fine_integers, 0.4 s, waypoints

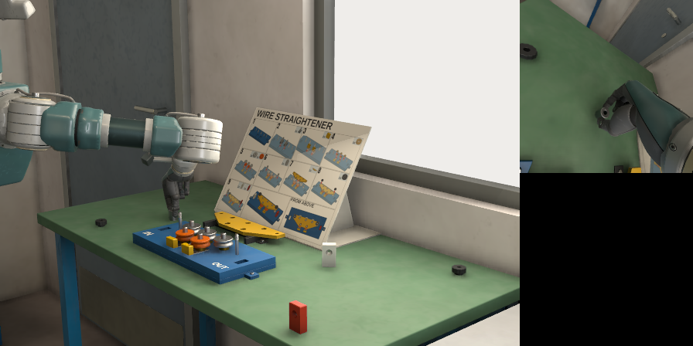R 535 -40 26, 0 0 -100, 41 91 0, 9, tips 15 30 124, 15 65 125, 7 44 74, -10 40 66, -22 39 60. Base. Camera -767 -1571 602, 71 66 -23, 68 -74 -2
53548,-3987,2613,-6570,-30705,-39,947,1539,2970,12428,1539,6480,12536,668,4354,7422,-993,4017,6603,-2152,3897,5981,0,0,0

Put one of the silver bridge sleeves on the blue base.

53585,-4037,3651,-6572,-30702,-34,0,1635,4271,12016,1710,5150,12125,673,4357,6994,-992,4018,6184,-2046,3999,5560,0,-2,0
